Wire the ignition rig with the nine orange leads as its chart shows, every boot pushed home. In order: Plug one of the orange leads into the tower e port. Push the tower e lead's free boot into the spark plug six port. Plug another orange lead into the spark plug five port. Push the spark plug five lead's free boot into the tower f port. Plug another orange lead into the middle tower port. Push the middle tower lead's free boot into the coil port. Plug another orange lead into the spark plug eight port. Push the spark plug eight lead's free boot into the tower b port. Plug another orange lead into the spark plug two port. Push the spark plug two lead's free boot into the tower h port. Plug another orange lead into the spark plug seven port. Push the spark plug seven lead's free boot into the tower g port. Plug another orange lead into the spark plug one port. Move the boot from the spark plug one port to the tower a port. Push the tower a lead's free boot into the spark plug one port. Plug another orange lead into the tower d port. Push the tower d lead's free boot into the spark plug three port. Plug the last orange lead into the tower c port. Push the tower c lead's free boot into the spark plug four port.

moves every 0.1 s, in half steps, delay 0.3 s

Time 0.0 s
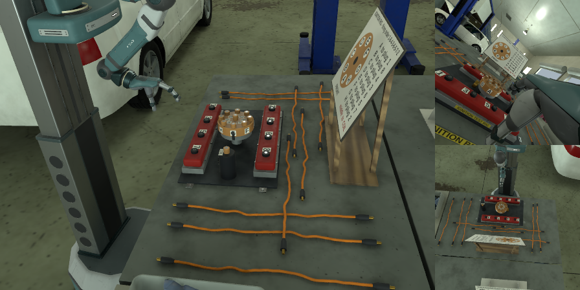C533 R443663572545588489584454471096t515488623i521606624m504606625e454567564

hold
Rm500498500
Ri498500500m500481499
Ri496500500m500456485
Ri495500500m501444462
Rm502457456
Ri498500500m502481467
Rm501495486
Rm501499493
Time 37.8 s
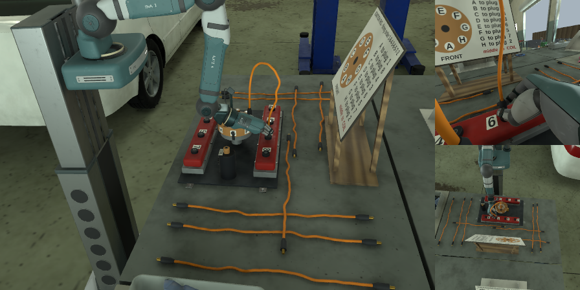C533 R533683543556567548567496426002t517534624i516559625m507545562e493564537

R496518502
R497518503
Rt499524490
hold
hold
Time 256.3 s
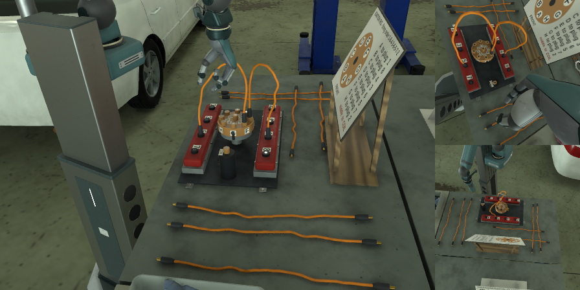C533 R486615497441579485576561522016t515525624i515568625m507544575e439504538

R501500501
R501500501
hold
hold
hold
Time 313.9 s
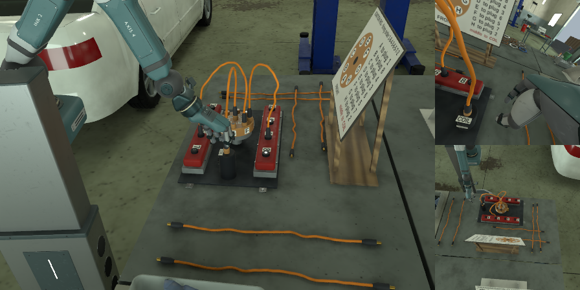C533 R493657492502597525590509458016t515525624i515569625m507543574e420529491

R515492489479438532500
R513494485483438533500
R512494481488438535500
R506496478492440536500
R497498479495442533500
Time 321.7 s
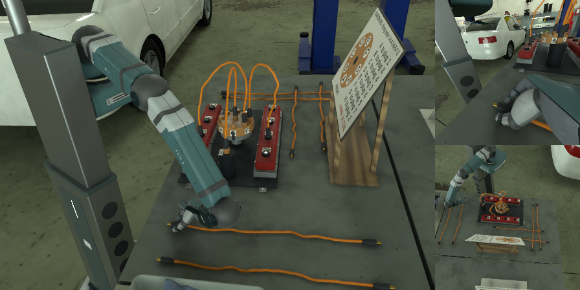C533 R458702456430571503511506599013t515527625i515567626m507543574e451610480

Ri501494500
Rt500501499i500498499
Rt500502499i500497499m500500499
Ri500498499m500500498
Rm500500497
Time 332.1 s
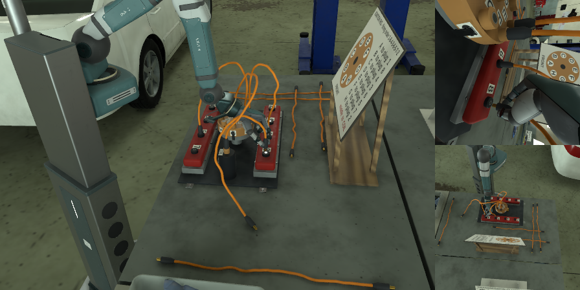C533 R528678519538570440580508559002t516534624i517559625m507545563e469550534

hold
hold
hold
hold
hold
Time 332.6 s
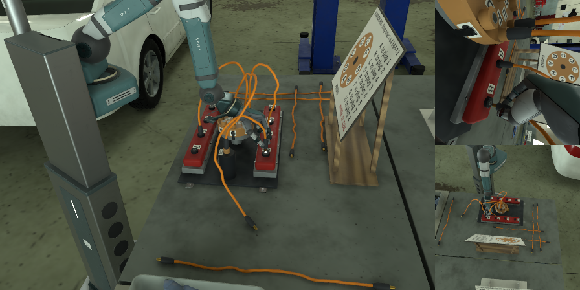C533 R528678519538570440580508559002t517534624i517559625m507545563e469550534

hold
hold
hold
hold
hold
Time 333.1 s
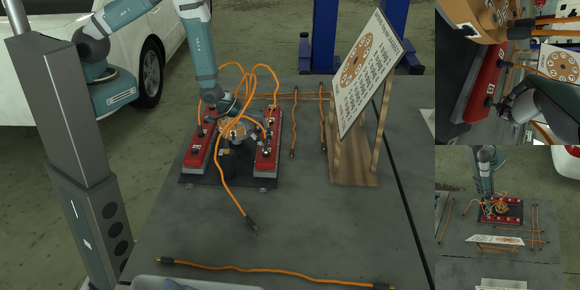C533 R528678519538570440580508559002t517534624i517559625m507545563e469550534

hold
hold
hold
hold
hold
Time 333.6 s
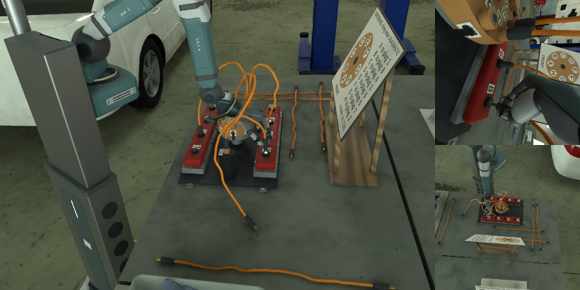C533 R528678519538570440580508559002t517534624i516559625m507545563e469550534

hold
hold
Rt502531485
hold
hold
hold
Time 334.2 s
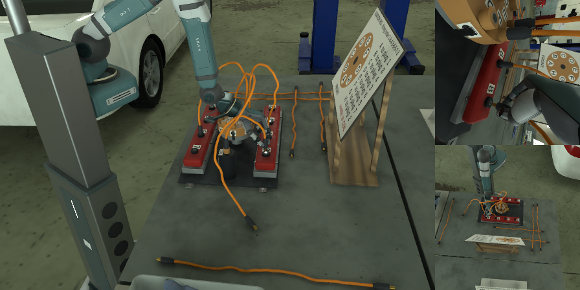C533 R528678519537570440580508559002t518534624i516559625m507545563e469550534

hold
hold
hold
hold
hold
hold
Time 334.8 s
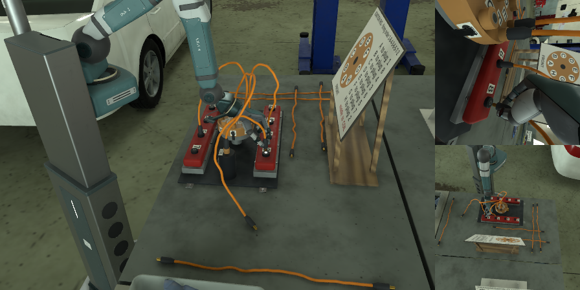C533 R528678519538570440580508559002t517534624i516559625m507545563e469550534

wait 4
R503502500501500499500
R504506501503502497500t501531485
R504508501
R501506501
R500504500
R499504501
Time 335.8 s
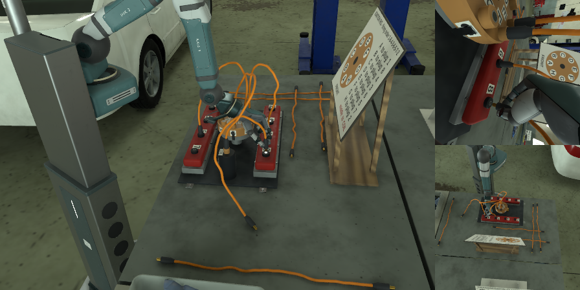C533 R528679519538571440581506559002t517534624i516559625m507545563e470551534

R500506500
R500506500
R500506500
R500506500
R500506500
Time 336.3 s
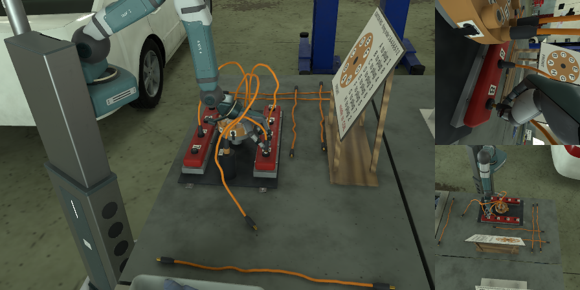C533 R529680519538571440581506559002t515534624i516559625m507545563e471552534

R501506499
hold
R500504497
hold
hold
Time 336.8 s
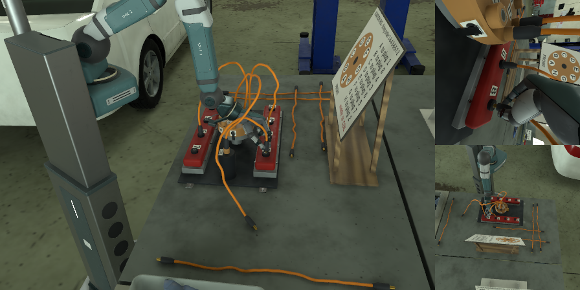C533 R529681519538571440581506559002t515534624i516559625m507545563e471553534

hold
R500508497t504530487i505471486
R498512496
R498514496t504528488i505473487
R498512496
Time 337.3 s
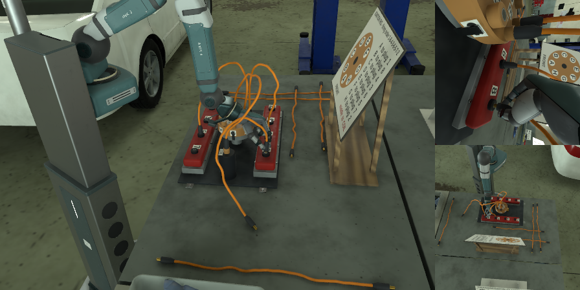C533 R529681519538571440581506559002t515535624i516559625m507545563e471553534

R497514497
R497516497t504527488
R500518497i505473488
R498518496
R498516496
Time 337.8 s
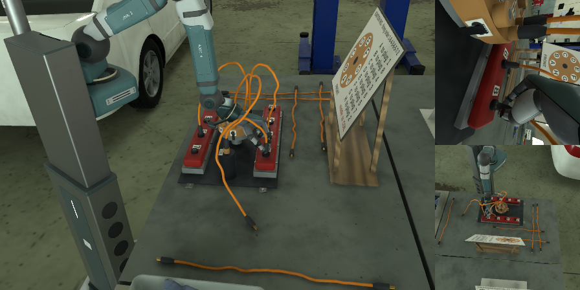C533 R528683519538570440581505558002t515535624i516559625m507545563e472555534

hold
hold
hold
R500504497t502514495i502486495
R500498497t500501500i500499500
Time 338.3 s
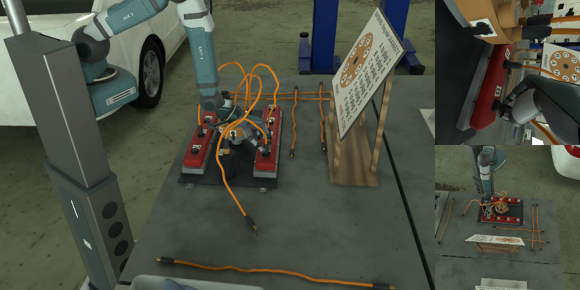C533 R528684519539570440581505558002t515535624i516560625m507545563e473556534

Rt500498500i500502500
Rt500496500i500504500
R500500497t500493500i500507500m500500502
Rt500492500i500507500m500497504
Rt500495501i500504500m500499507
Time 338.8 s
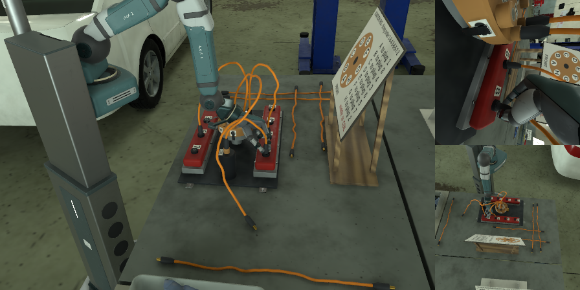C533 R528684519538571440581506558006t515532624i515563626m507545563e472555534

hold
Ri500499500m499500506
Rm500500502
R499498501t500499500i499500500m500500502
R493492507m500500502
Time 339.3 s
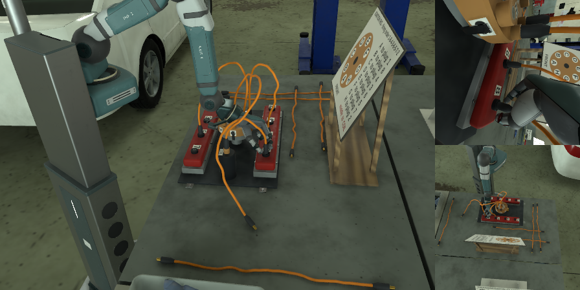C533 R528684519538571440581506558015t515525625i516569625m507543570e472555534

R485484514500498500500i500501500
R474472520499496504500m500500502
R463462526499494510500m500501502
R446454530500492518500
R432446531500492530500
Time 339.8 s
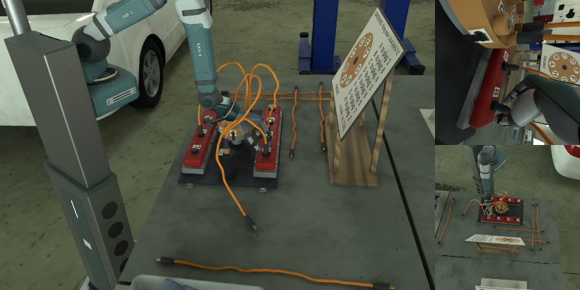C533 R525681521538571441580507560016t515524625i515569626m506543573e470551535

R416440527501492544500
R404438524502492555500
R395440516502494561500
R393442506505498561500
R397440486507510555500
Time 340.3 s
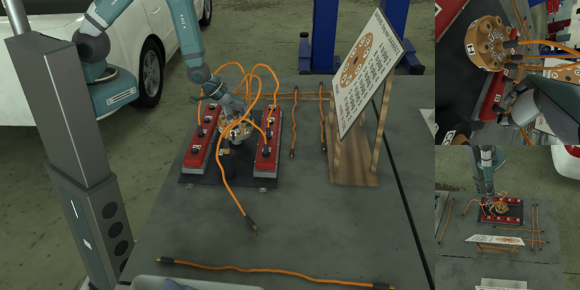C533 R509668528523579443572526565017t515524625i515569626m507544574e458535539

R406438461508522545500
R421436432509536532500
R438438407507546519500
R457444389505554507500
R472450375503558497500
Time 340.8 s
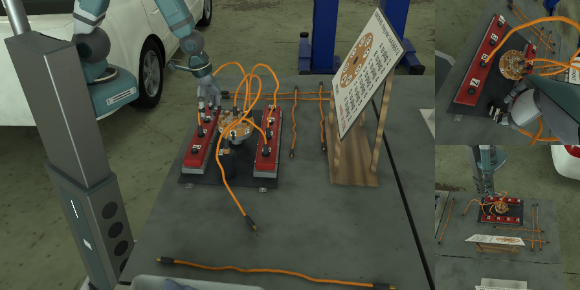C533 R481653526483584448559551563017t515524625i515569626m507544574e434518540

R484456368498556490500
R494464363496554486500
R504472361493550483500
R511480359490544481500
R518486360489540479500
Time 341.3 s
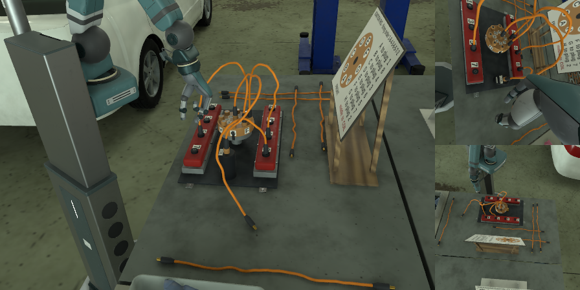C533 R473639495461585466583548526017t515524625i515569626m507544574e420514533

R525492364488536478500
R530498374486530479500
R535504386486524479500
R536506403489518482500
R533508422489514485500
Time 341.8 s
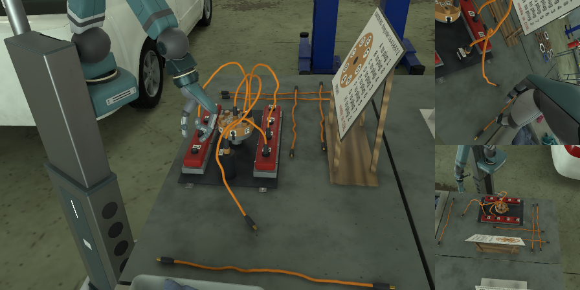C533 R479636462465589471594534492017t515524625i515569626m507544574e424518521

R527508441492510488500
R522506458492506490500
R513504477
hold
hold
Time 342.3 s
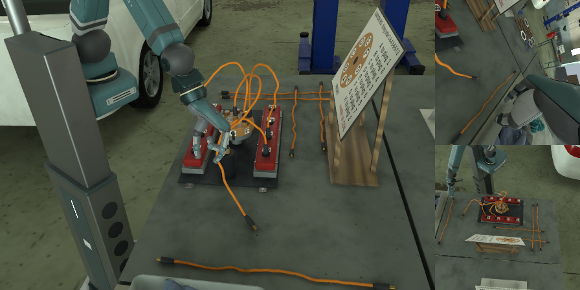C533 R487638444472591468595522478017t515524625i515569626m507544574e429524512

hold
R499500499500502500500 B498500502
B493500507
B484500512
B475500516
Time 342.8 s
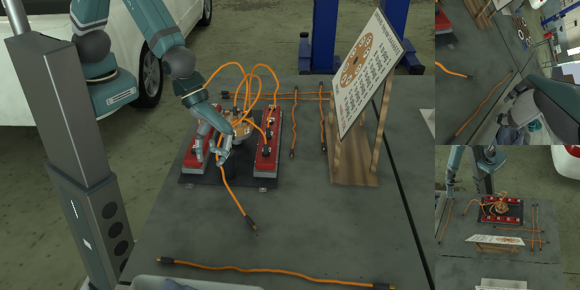C533 R488638443473591468595521478017t515524625i515569626m507544574e430524511

B466500519
B458500524
R500500500500500500500 B450500531
B444499537
R500500500 B439499543
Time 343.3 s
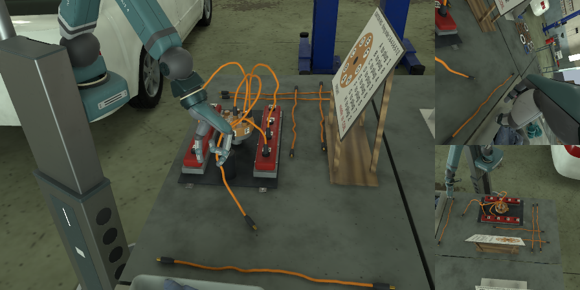C533 R487638442476591465597521487017t515524625i515569626m507544574e423524504

B435499547
B430498552
R501500499 B428498557
R501500499 B427497558
B427497558
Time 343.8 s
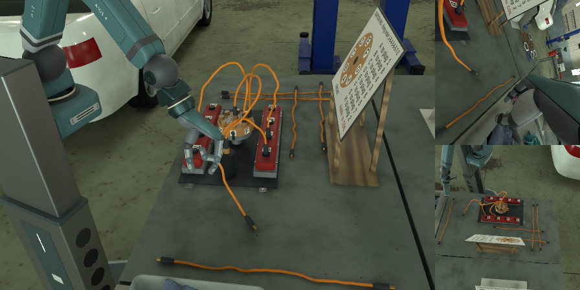C533 R482638433482591462598521503017t515524625i515569626m507544574e408524484

B428497558
B430497556
B433497554
B437498550
B443498546
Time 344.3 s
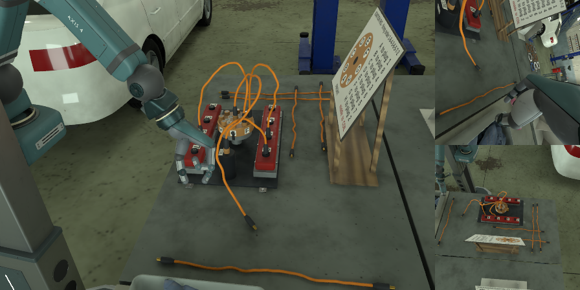C533 R479638424490591459595521523017t515524625i515569626m507544574e396524459

B450498542
B456499536
B464499528
R500500500 B472500523
B481500516
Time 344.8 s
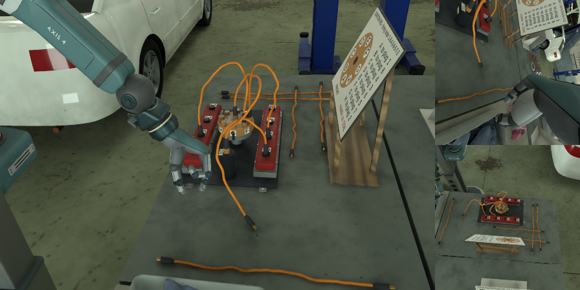C533 R478638417496591458591521537017t515524625i515569626m507544574e391524441

R500500503 B490500509
B498500509
B501500520
B501500538
B500500554
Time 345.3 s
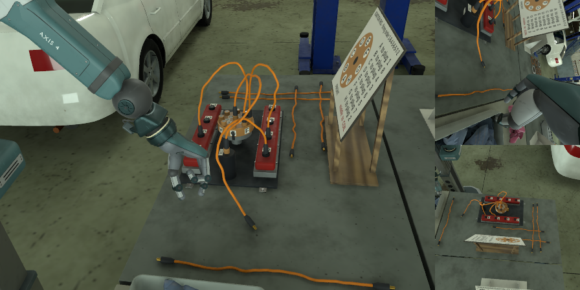C533 R478638414499591458588521542017t515524625i515569626m507544574e390524431

R500500500 B500500564
B500500566
B500500562
B500500551
B500500536
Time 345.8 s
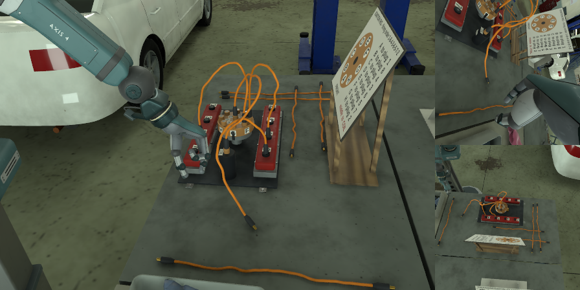C533 R477638440507591459579521558017t515524625i515569626m507544574e387524440

R499500499 B500500517
hold
R501500499
hold
hold
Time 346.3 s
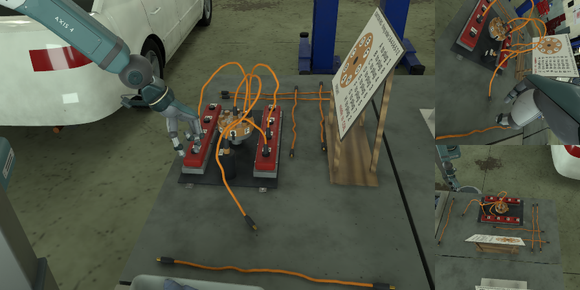C533 R474638455511591459572521566017t515524625i515569626m507544574e385524445

hold
R508510500
R517524499499500501500
R530540497499500504500
R540552498499500504500
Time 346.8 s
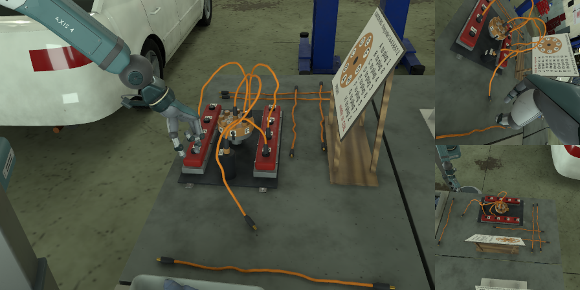C533 R475639454511591459572521566017t515524625i515569626m507544574e386525445

R549564496497498503500
R558576496496498504500
R568590496497498506500
R573598496497498506500
R576602496497498506500
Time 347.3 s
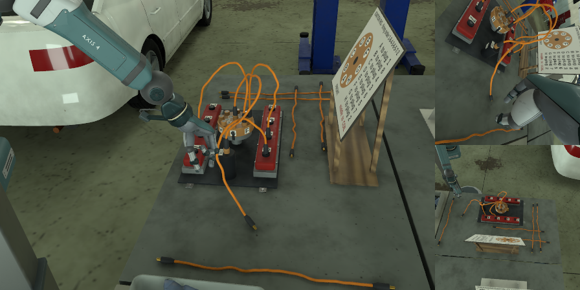C533 R486653453508590458571525566017t515524625i515569626m507544574e401537446

R575600497497498506500
R569594498497496506500
R561584498497496503500
R545572498499498501500
R531560498
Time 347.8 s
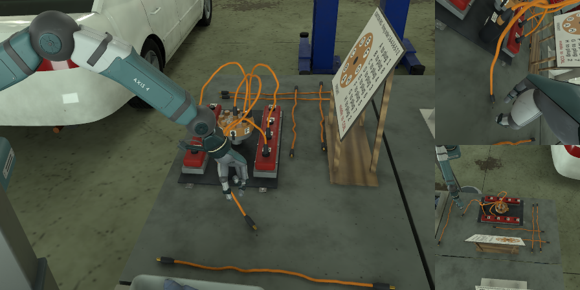C533 R505679452502589455567532567017t515524625i515569626m507544574e419566447

R518544500500498500500
R508532500
R503518500
hold
hold
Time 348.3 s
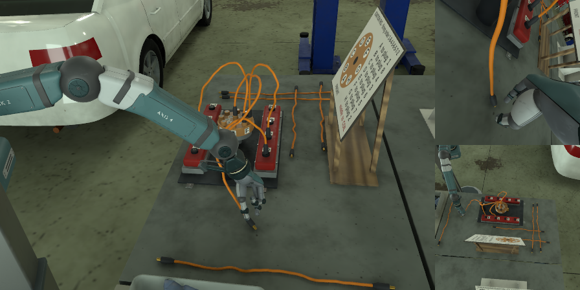C533 R512693451501589454566534567017t515524625i515569626m507544574e423583446

hold
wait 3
R495500509503502497500
R488504516504504496500
R488518516504502496500
R491530510
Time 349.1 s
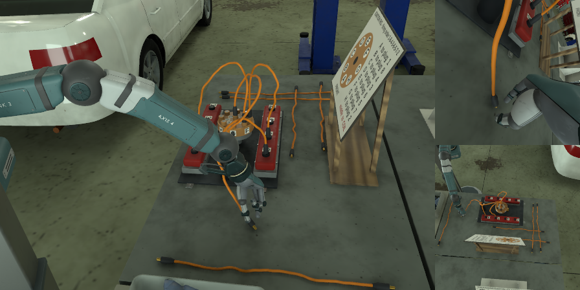C533 R512694451501589455566533567017t515524625i515569626m507544574e424585447

R496530504501500499500
R499522501
hold
R499504501
hold
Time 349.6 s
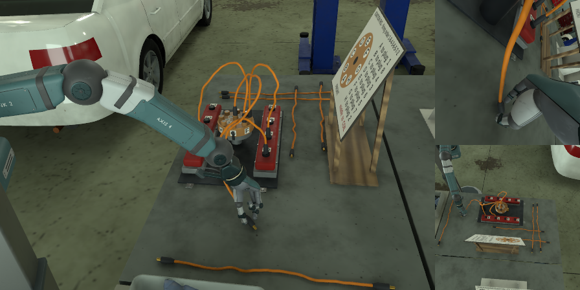C533 R510700454503590456568530567017t515524625i515569626m507544574e424587448

hold
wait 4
R499498501
hold
hold
hold
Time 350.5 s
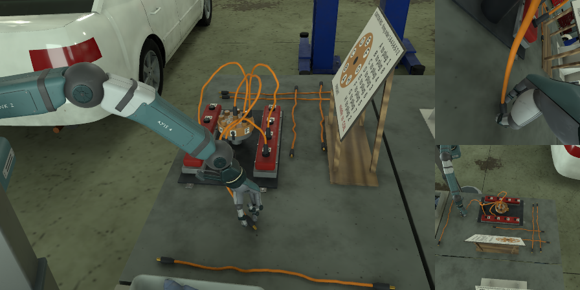C533 R510700455503590456568530567017t515524625i515569626m507544574e424587448

Rt500506500i499495500
hold
R500500500t500506500i500494500
Rt500505500i501494500
Rt500505500i501494500
Rt500505500i501494500
Rt501506498i501494498
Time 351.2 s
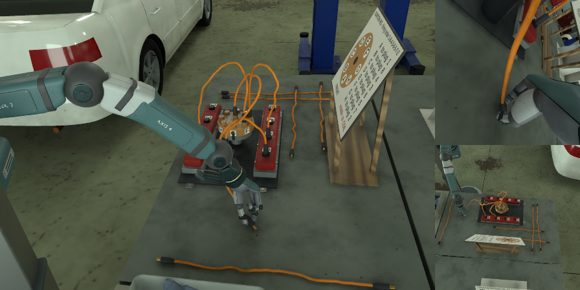C533 R510700455503590456568530567008t515530625i515564626m507544574e424587448

Rt502518493i503482493m500500497
Rt503529487i505472486
Rt504532485i506469484m500500497
Rt504532485i506468484m500500497
Rm500500497
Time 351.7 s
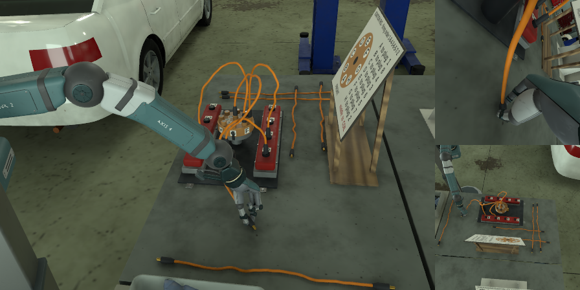C533 R510700455503590456568530567003t515534624i516560625m507544573e424587448

Ri506469484m500500497
Rm500500497
R500500500
R500502500m500500497
R500504500
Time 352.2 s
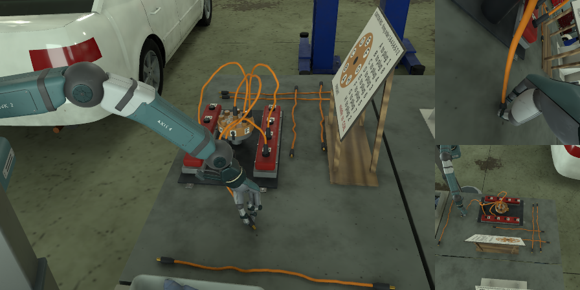C533 R510700455503590456568530567002t515535624i516560625m507544569e424587448

Rm500500497
hold
hold
R500504500m500501498
hold
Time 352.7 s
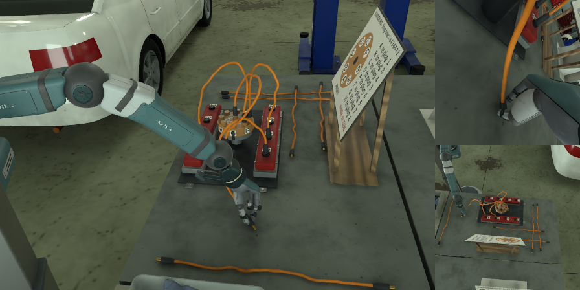C533 R510701455503590456568530567002t515535624i516560625m507544564e424588448

hold
hold
hold
R500490500
R497476500501504501500
R492456500504510501500
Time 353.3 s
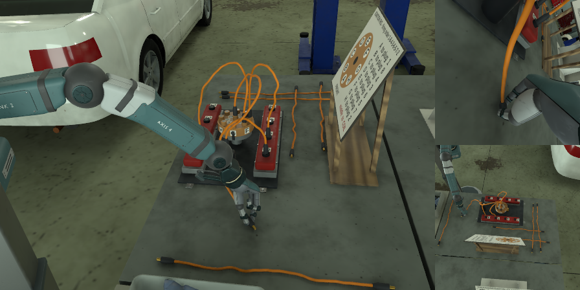C533 R510701455503590456568530567002t515535624i516560625m507545563e424588448

R483440501509518502500
R469430502514532505500
R455428502520546507500
R444430503523556510500
R434432502525562511500
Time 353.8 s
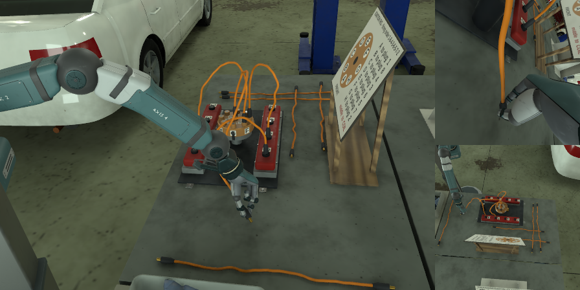C533 R507691455498592460574528561002t515535624i516560625m507545563e423579448

R427434504526564513500
R420434506526566513500
R413434507526566513500
R407434508523566513500
R403436509523564513500
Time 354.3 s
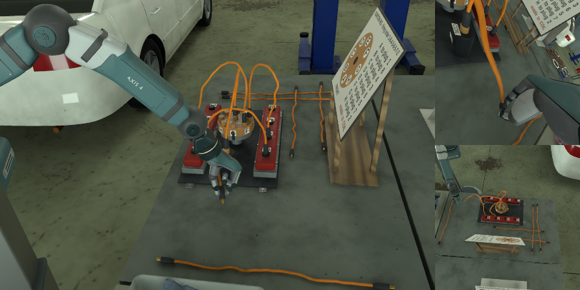C533 R488672457475597492595526517002t515535624i516560625m507545563e412552446

R404440511521558513500
R414450512516548512500
R426462511512538511500
R441472509509528508500
R458482508505518507500
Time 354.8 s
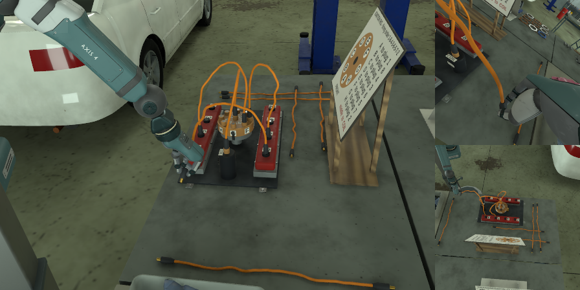C533 R466657461471593523591534476002t515535624i516560625m507545563e398534445

R476490506502510504500
hold
hold
hold
R500500500500500500500
